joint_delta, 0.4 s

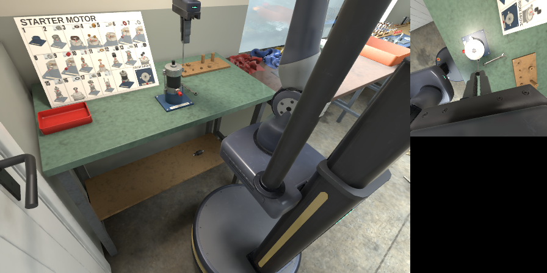R joints -23 19 77 1 84 -67, 447 167 1097, -1 0 -100, 100 -1 -1, 9. Torso joints 481. Base. Camera -227 519 1353, 59 -43 -69, -51 -85 9

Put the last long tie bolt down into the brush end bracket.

R500503510500487499497
